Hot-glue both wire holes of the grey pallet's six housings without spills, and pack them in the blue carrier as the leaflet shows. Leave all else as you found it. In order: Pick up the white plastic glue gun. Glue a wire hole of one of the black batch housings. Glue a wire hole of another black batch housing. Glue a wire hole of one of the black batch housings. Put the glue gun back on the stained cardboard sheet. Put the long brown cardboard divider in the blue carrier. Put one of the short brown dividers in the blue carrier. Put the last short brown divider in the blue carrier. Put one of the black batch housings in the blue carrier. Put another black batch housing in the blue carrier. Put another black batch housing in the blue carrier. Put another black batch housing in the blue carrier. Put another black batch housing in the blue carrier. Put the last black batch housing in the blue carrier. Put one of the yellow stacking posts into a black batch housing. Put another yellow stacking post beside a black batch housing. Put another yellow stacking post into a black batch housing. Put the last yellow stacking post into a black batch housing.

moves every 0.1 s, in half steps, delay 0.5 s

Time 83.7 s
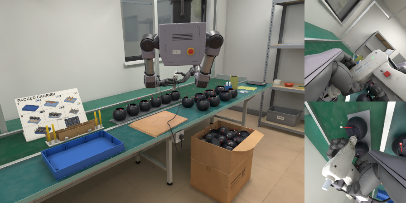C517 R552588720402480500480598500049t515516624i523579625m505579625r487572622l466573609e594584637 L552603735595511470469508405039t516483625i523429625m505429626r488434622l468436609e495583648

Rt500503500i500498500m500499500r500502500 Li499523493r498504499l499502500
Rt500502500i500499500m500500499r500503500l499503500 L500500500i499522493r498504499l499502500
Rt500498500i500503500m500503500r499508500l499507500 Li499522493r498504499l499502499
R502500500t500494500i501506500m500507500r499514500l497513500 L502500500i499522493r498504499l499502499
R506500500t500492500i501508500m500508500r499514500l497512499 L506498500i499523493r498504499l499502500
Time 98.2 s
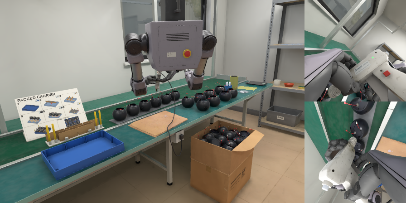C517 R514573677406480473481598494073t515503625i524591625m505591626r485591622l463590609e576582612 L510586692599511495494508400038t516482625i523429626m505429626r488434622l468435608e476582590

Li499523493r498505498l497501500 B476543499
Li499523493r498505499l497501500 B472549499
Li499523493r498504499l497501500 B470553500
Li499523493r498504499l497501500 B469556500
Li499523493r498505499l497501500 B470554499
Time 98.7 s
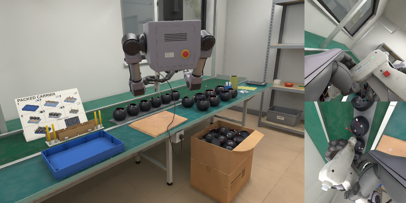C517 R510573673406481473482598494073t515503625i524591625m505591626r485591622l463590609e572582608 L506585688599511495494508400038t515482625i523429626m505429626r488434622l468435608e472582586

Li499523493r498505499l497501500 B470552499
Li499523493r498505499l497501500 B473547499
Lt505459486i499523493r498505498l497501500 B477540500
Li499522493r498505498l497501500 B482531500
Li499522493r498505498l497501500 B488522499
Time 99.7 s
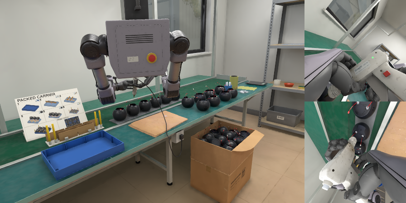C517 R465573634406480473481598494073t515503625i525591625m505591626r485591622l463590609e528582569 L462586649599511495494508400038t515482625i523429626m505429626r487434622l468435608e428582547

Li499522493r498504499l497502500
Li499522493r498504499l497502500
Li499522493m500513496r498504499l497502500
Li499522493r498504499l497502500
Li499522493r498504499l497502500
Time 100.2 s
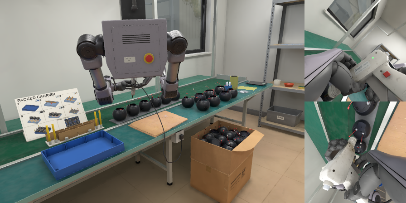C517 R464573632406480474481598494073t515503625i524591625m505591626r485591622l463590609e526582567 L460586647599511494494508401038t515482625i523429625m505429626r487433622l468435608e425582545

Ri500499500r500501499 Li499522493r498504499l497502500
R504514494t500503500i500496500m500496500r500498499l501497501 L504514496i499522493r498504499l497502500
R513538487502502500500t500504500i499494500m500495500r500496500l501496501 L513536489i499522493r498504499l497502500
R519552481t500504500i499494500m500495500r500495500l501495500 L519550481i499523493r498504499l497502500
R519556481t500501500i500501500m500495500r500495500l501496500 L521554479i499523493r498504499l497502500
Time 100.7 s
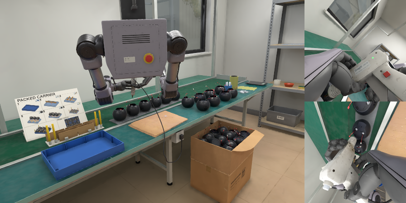C517 R464573632406480473481598494073t515503625i524591625m505591626r485591622l463590609e525582567 L460586647599511495494508401038t515482625i523429625m505429626r487433622l468435609e425582545

R511548485t500499500i500501500m500495499r500495500l501497500 L511546485i499523493r498504499l497502500
R501540488502500500500t500502500i500498500m500500499r501494500l501497500 L499538490i499523493r498504499l497502500
R495530490t500508500i500495500m500500499 L493530490i499523493r498504499l497502500
R495522488t500510500i500495500m500499500 L493522488i499523493r498504499l497502500
R497514490m500497500l500499500 L497512490i499522493r498504499l497502500
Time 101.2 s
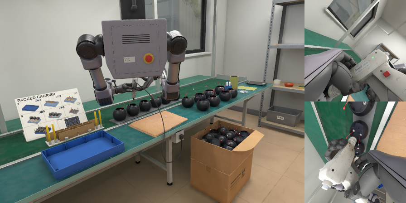C517 R466580630405480474481598495067t515505625i524586625m505587626r486588622l464585610e528584563 L463592645599511494493508401038t515482625i523429626m505429626r487433622l468435609e427583543

Ri500495500r500499500 Li499522493r498504499l497502500
Ri500494500l500499500 L500498500t506459486i499522493r498504499l497502500
Rm500497500 Li499522493r498505499l497502500
Li499522493r498505499l497502500
Li499523493r498505499l497502500
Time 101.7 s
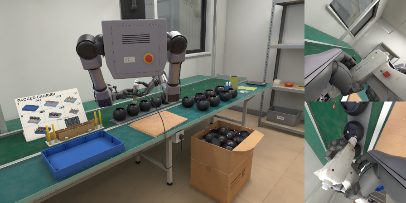C517 R467590626406480474481598496065t515506624i524586625m505586625r486580621l465581610e529586557 L463602641599511495494508401038t515482625i523429626m505429626r487433622l468435609e426584541

Li499523493r498505499l497502500
Li499523493r498505499l497502500
Li499522493r498505498l497503499
Li499522493r498505498l497503499
Li499522493r498505499l497502500
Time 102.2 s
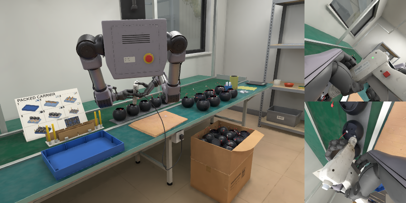C517 R466590625405481474481598496064t515506624i524585625m505585625r486580622l465580610e528587557 L463603640599511495494508401038t515482625i523429625m505429626r487433622l468435609e426584540

Li499523493r498504499l497501500
Li499523493r498504499l497501500
Li499523493r498505499l497502500
Li499522493r498505499l497502500
R500500502 L498498502i499522493r498505499l497502500
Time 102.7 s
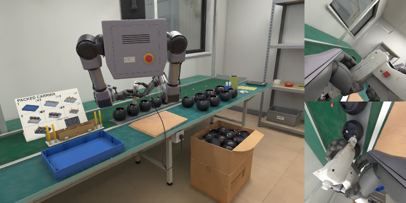C517 R466590625405481474481598496064t515506624i524585625m505585625r486580622l465580610e528587557 L463603640599511494494508401038t515482625i523429625m505429626r487433622l468435608e426584540

Li499522493r498505498l497502500
Lt507459486i499522493r498505498l497502500
Li499522493r498505499l497502500
Li499522493r498504499l497502500
Li499522493r498504499l497502500
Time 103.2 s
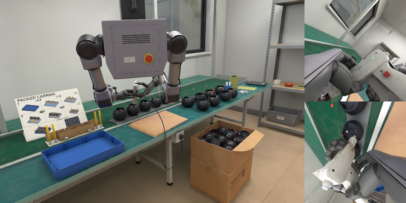C517 R466590625405481474481598496064t515506624i524585625m505585625r486580622l465580610e528587557 L463603640599511494494508401038t515482625i523429626m505429626r487433622l468435609e426584540

R500498502t502513500i500494500m500497500 Li499523493r498505499l497502500
R500496500t502520499i499490500m500495500 Li499523493r498505499l497502500
R500496500t501511500i500495500m500497500 Li499523493r498505499l497502500
Rt500499500i500500499m500501500 Li499523493r498505499l497502500
R500502500t499497500i500501500r500501500l500501500 Li499522493r498505499l497502500
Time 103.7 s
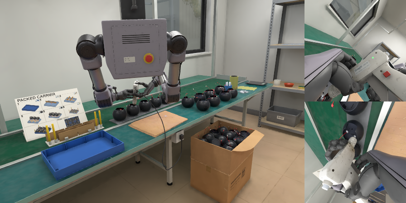C517 R466590625405481474481598496064t515506624i524585625m505585625r486580622l465580610e528587557 L463603641599511495494508401039t515482625i523429625m505429626r487433622l468435609e426584541

Rt499497500i500501500m500501500 Li499523493r498505499l497502500
Rt499499500i500501500m500501500r500502500l500502500 Lt505459486i499523493r498505499l497502500
Rt499499500r500502500 Li499523493r498505498l497502500
Rt500497500i500503500m500504500r500504500l499503500 Li499523493r498505498l497502500
Rt500499500i500496501m500496500r500496500l501497500 Li499523493r498505499l497502500
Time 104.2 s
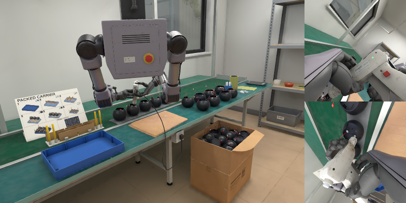C517 R466590625405481474481598495062t515507625i524585625m505584626r486580622l465580610e528587557 L463603641599511494494508401038t516482625i523429626m505429626r487434622l468435609e426584541

R500502502i499494501 Li499523493r498504499l497502500
Rt500499500i500495500 Li499523493r498504499l497502500
Ri500502500m500494500r500495500l501496500 Li499523493r498505499l497502500
Rr500495500 Li499523493r498504499l497502500
Rt500503500i500499499m500499499r500502500l500501500 Li499523493r498505499l497502500
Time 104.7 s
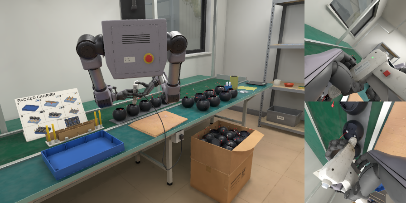C517 R466590625405481474481598496070t515503625i524588625m505587626r486582622l465582610e528587557 L463603641599511494494508401038t516482625i523429626m505429626r488434622l468436609e426584541

Rt500508500i500495499m500499499 Li499523493r498505499l497502500
Li499523493r498505499l497502500
R500500500t500508500i500496500m500496499r500499500l500499500 Li499523493r498505498l497501500
Ri500495500m500494499 Lt504459486i499523493r498505498l497501500
Rr500498500 Li499523493r498505499l497501500
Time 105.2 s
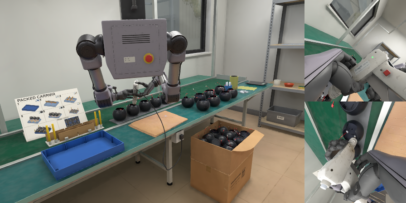C517 R466590626405481474481598496068t515501625i524586626m505582626r487575622l466576610e528587557 L463603641599511495494508401038t516482625i523429626m505429626r488434622l468436609e426584541

Rt501507500i500495500l500499500 Li499523493r498504499l497502499
Li499523493r498504499l497502499
R500500504 L500500504i499523493r498505499l497502500
R500500506 L500500506i499523493m501513495r498505499l497501500
Li499523493r498505499l497501500
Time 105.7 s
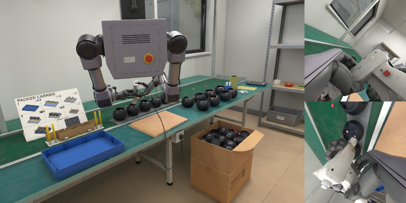C517 R466590625405481474481598496064t515504624i524583625m505582625r487577622l466577610e528587557 L463603641599511495494508401038t516482625i523429626m505429626r488434622l468436609e426584541

R500500502 Li499523493r498505498l497502500
L500500500i499523493r498505498l497501500
Li499523493r498505499l497501500
Li499523493r498504499l497502500
Li499523493r498504499l497501500
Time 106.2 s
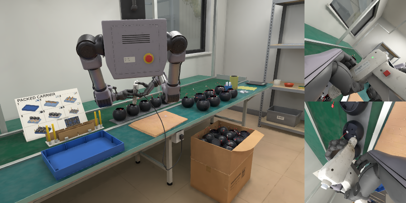C517 R466590626405481474481598496063t515504624i524582625m505581625r487576622l466577610e528586557 L463603641599511495494508400038t516482625i523429626m505429626r488434622l468436609e425584541

R502500500 L502500500i499523493r498505499l497502500
Li499523493r498504499l497502500
Lt504459486i499523493r498504499l497502500
Li499523493r498505499l497502500
Li499523493r498505499l497502500
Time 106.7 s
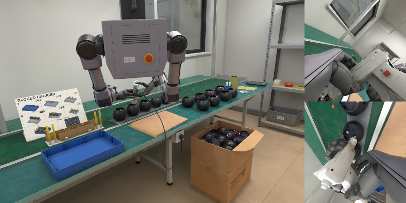C517 R466590626405481474481598496063t515503624i524582625m505581625r487576622l466577610e528586557 L463603641599511495494508401038t516482625i523429626m505429626r488434622l468436609e425584541

Rt500511501i500495500 Li499523493r498505499l497502500
R500496500t501518500i499492499m500494499 Li499523493r498505498l497502500
R500494500t501512500i500494499m500496499 Li499523493r498505498l497502500
R500498500t500501500i500499500m500499500 Li499522493r498505498l497502500
Rt500496499i500501500m500501500 Li499522493r498504499l497502500
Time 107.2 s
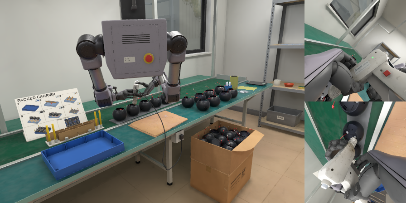C517 R466590626405481474481598496063t515503624i524582625m505581625r487576622l466577610e528586557 L463603641599511495494508400038t516482625i523429626m505429625r488434622l468436609e426584541

Ri500501500m500501500r500501500l500501500 Li499523493r498504499l497502500
Rt500498500i500501500m500501500r500502500l500502500 Li499523493r498504499l497502500
Rt500498500r500502500 Li499523493r498504499l497502500
Rt500496500i500502500m500503500r500504500l499504500 Li499523493r498504499l497502500
Ri500503500m500503500r500504500l499504500 Li499523493r498504499l497502500
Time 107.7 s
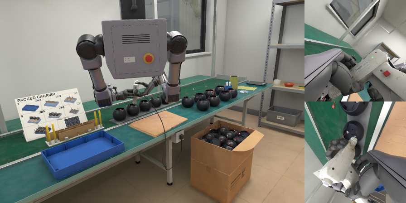C517 R466590626405481474481598496061t515506625i524582625m505581625r487576622l466577610e528586557 L463603641599511494494508401038t516482625i523429625m505429625r488434622l468436609e426584541

Rt500498500i500503500m500503500 Li499523493r498504499l497502500
Rt500501500m500501500 Li499523493r498504499l497502499
R500502500t500502500i500500501 Li499522493r498504499l497502499
Ri500499500m500499500 Li499522493r498504499l497502500
Rt500501500i500501500m500501500r500503500l499503500 Li499522493r498504499l497501500
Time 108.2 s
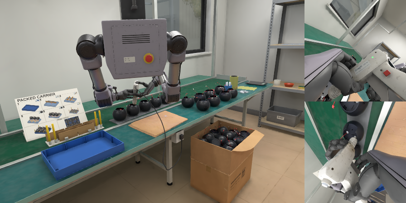C517 R466590626405481474481598496070t515501624i524586625m505585625r486579622l465579610e528586557 L463603641599511494494508400038t516482625i523429625m505429625r488434622l468436609e426584541

Rt500502500i500502500m500503500r499506500l499504500 Lt504459486i499522493r498504499l497501500
R500500502r499509500l499504500 Li499522493r498504499l497502500
Li499522493r498504499l497502500
Rr500503500l499503499 L500498500i499522493r498505499l497502500
R500494500l499503499 L500492502i499522493r498505499l497502500
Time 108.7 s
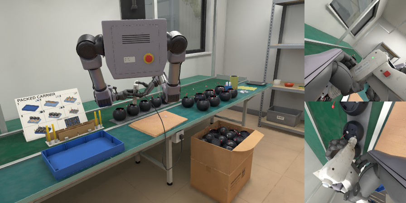C517 R466590626405481474481598496073t515501624i524588626m505588625r486582622l465582610e528586557 L463603641599511494494508401038t515482625i523429625m505429625r488434622l468436608e426584541

R500484502 L500484502i499522493r498505499l497502500
R504470506 L504468506t505459486i499522493r498505499l497502500
R505458510 L505456510i499522493r498505498l497502500
R497438516 L497436516t506459486i499522493r498505498l497502500
R487424521 L485422521i499522493r498505499l497502500
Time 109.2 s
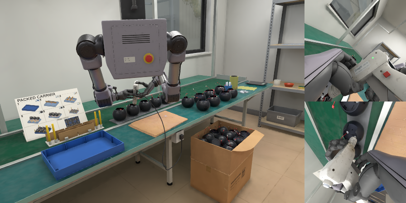C517 R466590626405481474481598496073t515502624i524591626m505590625r485591622l463588609e528586558 L463603641599511494494508401038t515482625i523429625m505429625r487433622l468435609e426584541

R485442517 L483440517i499522493r498504499l497502500
R492478507 L492476507i499522493r498504499l497503499
Li499522493r498505499l497503499
Li499522493r498504499l496502500
L500498502i499522493m501513496r498504499l496501500
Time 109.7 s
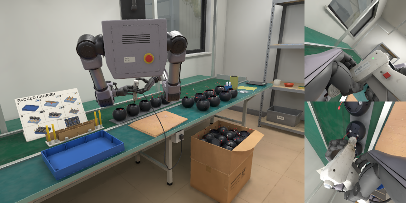C517 R467581628405481474481598496073t515502624i524591626m505590625r485591622l463590609e529585561 L464593643599511495494508401038t514483625i523429625m505429625r487433622l468435609e427583542

Li499522493r498504499l496501500
Li499522493r498504499l496502500 B498503500
Li499522493r498504499l496502500 B492513500
Lt507459486i499522493r498504499l496502500 B484527500
Li499522493r498504499l496502500 B478539501
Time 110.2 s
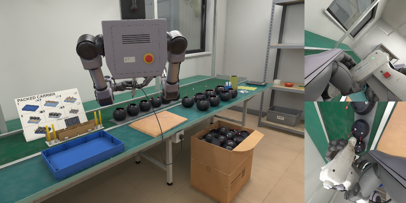C517 R465573630405481474481598496073t515502624i524590626m505590625r485591622l463590609e527583565 L461586645599511494494508401038t514483625i523429625m505429625r487433622l468435608e427583543

Li499522493r498504499l496502500 B474545501
Li499522493r498504499l496502500 B474545500
R504498502 Li499522493r498504499l496502500 B476540500
Li499522493r498504499l496502500 B482531500
Li499522493r498504499l496502500 B489518500
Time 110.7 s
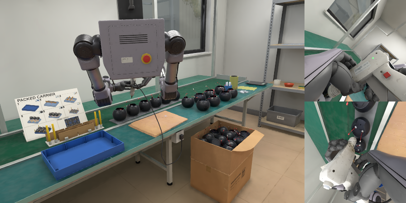C517 R461573626405481474481598496073t515502624i524590626m505590625r485591622l463590609e522583561 L458585642599511494494508401038t515483625i523429625m505429626r487433622l468434608e422583539

Li499522493r498504499l496501500
R506498504500500500500 Li499522493r498504499l496501500
Li499522493r498504499l496501500
L498500500i499522493r498504499l496502500
Li499522493r498504499l496502500
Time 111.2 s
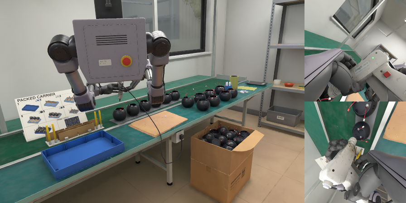C517 R440573608406480474481598495073t515502624i524590626m505590625r485591622l463590609e503583543 L437586623599511495494508400038t515483625i523429625m505429626r487433622l468435608e403583522

Li499522493r498504499l496502500
Li499522493r498504499l496501500
Li499522493r498504499l496501500
Li499522493r498504499l496501500
Li499522493r498504499l496502500
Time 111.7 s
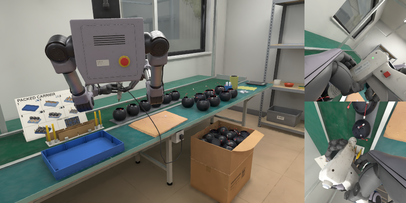C517 R440573608406480474481598495073t515502624i524590626m505590625r485591622l463590609e502583542 L436586623599511495494508401038t515483625i523429625m505429626r487433622l468435608e402583521

R500510506t500505501i500497500m500497500r500497500l501494501 L500510506i499522493r498504499l496502500
R499532516t500507501i500496500m500495500r500495500l502493501 L497530516i499522493r498504499l496502500
R499548524500498502500t500506500i500496500m500495500r500495500l501494500 L495546522i499522493r498504499l496501500
R496554526t500499500i500496500m500495500r500495500l501496500 L494552526i499522493r498504499l496501500
R501550520t500499500i500499500m500499500r500495500l500499500 L499548522i499522493r498504499l496501500
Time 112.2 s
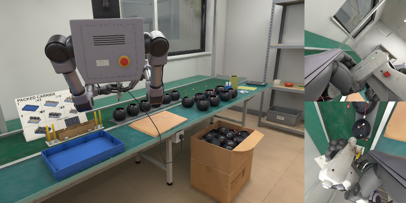C517 R439573607406480474481598495073t515502624i524590626m505590625r485591622l463590609e502583542 L436586623599511495494508401038t515483625i523429625m505429626r487433622l468435608e402583521

R505542510t500505500i500499500 L505540510i499522493r498504499l496502500
R510532501t500510500i500498500 L510532501i499522493r498504499l496502500
R512524497m500499500 L512522497i499522493r498504499l496501500
R510514499i500496500m500497500r500499500l500499500 L508512498i499522493r498504499l496501500
Rl500498500 L504504500i499522493r498504499l496501500
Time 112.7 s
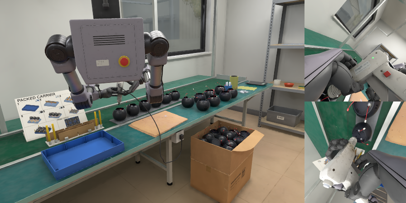C517 R439582612406479473480598495066t515505624i524587625m505586625r486585622l465582609e501582544 L435595627599511495494508401038t515483625i523429625m505429626r487434622l468435608e398580526

Rr500499500 Li499522493r498504499l496502500
R500502500t501508500 Li499522493r498504499l496502500
Li499522493r498504499l496502500
Li499522493r498504499l496502500
L502498502i499522493r498504499l496502500
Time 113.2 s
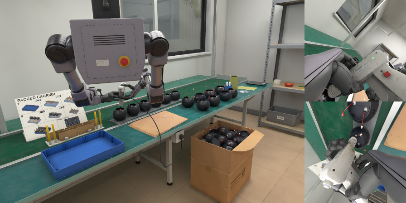C517 R441590613406479473480598495065t515507624i524587625m505586626r486581622l465582609e503582544 L438603628599511495494508401038t515483625i523429625m505429626r487434622l468435608e398578529

R502500502 Li499522493r498504499l496502500
Li499522493r498504499l496502500
Li499522493r498504499l496502500
Li499522493r498504499l496501500
Li499522493r498504499l496501500
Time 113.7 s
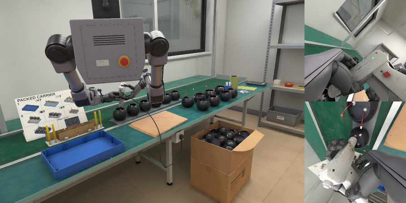C517 R441590613406480473480598495065t515507624i524586625m505586626r486581622l465580609e503582544 L438603628599511495494508401038t515483625i523429625m505429626r487433622l468435608e398578529

Rt501510500i500495500m500497499 Li499522493r498504499l496502500
R502498500t501517499i500492500m500495499 Li499522493r498504499l496502500
R502496500t501515499i500493500m500496499 Li499522493r498504499l496502500
Rt500504500i500499500m500499500 Li499522493r498504499l496502500
Rt500497500i500501500m500501500 Li499522493r498504499l496502500
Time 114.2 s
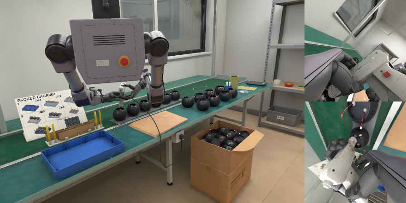C517 R442590613406480473480598495065t515507624i524586625m505586626r486581622l465580609e503582544 L438603628599511495494508401038t515483625i523429625m505429626r487433622l468435608e398577529

Rt500497500i500502500m500502500r500501500l500501500 Li499522493r498504499l496502500
Rt500498500i500501500r500502500l500502500 Li499522493r498504499l496501500
R500500500t500499500i500501500m500501500 Li499522493r498504499l496501500
Rt500497500i500503500m500503500r500503500l499503500 Li499522493r498504499l496501500
Rr500503500 Li499522493r498504499l496501500
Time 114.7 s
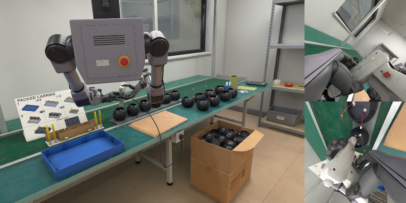C517 R442590613406480473480598495062t515509624i524585626m505585625r486581622l465580609e503582544 L438603628599511495494508401038t515483625i523429625m505429626r487433622l468435608e398578529

R498502500m500503500r500504500l499503500 Li499522493r498504499l496501500
Rr499506500l499505499 Li499522493r498504499l496501500
Rt500501500r499506500l499505499 Li499522493r498504499l496502500
R500500502 Li499522493r498504499l496502500
Li499522493r498504499l496501500
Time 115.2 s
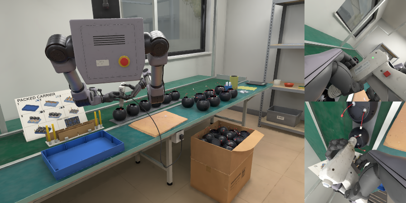C517 R442590613406480473480598495070t515504624i524589626m505588625r486583622l464583609e503582544 L438603628599511495494508400038t516483625i523429625m505429626r487434622l468435608e398578529

Rl500501500 Li499522493r498504499l496501500
Li499522493r498504499l496501500
R496498502 L494498502i499522493r498504499l496501500
R490496499t500502500i500499500m500498500r500498500l501497501 L488496499i499522493r498504499l496501500
R483496483t500505500i500495500m500495500r500495500l501496501 L483494483i499522493r498504499l496501500
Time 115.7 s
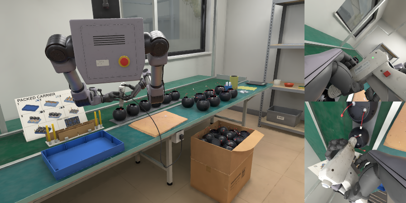C517 R442590613406480473480598495073t515503624i524590626m505591625r485590622l463589609e503582544 L438603628599511495494508400038t516483625i523429625m505429626r487434622l468435608e398578529

R480498463t500505500m500495500l501496501 L480496465i499522493r498504499l496502500
R479502453t501500500i500495500m500495500r500495500l501495500 L481502453i499522493r498504499l496502500
R483502457t500499500i500500499m500495500r500495500l501496500 L483502457i499522493r498504499l496502500
R492502469t500502500i500499500m500500499r500495500l501496500 L494500472i499522493r498504499l496501500
R503504482500500500500t500509500i500498500m500501500 L503502484i499522493r498504499l496501500
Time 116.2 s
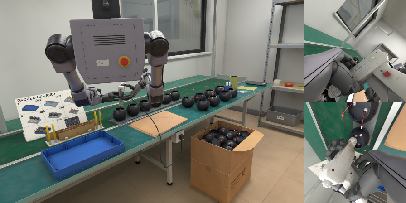C517 R441590613406480473480598495073t515503624i524590626m505591625r485591622l463591608e502582544 L437603628599511495494508401038t516483625i523429625m505429626r487434622l468435608e397578529

Rt500511500i500496500m500499500 L506502494i499522493r498504499l496501500
Ri500496500 Li499522493r498504499l496502500
Ri500495500m500496500r500499500l500499500 Li499522493r498504499l496502500
Li499522493r498504499l496502500
L500498500i499522493r498504499l496501500
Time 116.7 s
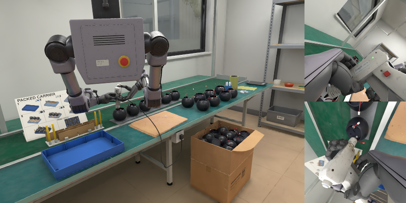C517 R436590603406480473480598495067t515504624i524586625m505585625r486582622l465582610e498586534 L433603618599512495494508400038t516483625i523429625m505429626r488434622l468435608e397584518

Rm500498500 Li499522493r498504499l496501500
Li499522493r498504499l496502500
L500498502i499522493r498504499l496502500
Li499522493r498504499l496502500
R500498502 Li499522493r498504499l496502500
